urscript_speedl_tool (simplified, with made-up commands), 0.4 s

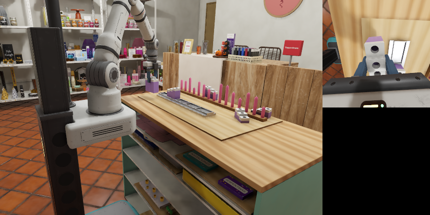R -57 282 1426, 0 100 0, 78 0 62, 40. Base. Camera 409, 0 31 95, 100 -1 0

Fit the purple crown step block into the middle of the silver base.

speedl(in_tool([-0.182, 0.051, -0.117, 0.00, 0.01, 0.09]), a=5)
rq_move(254)
set_base([0.000, 0.000, 0.000])
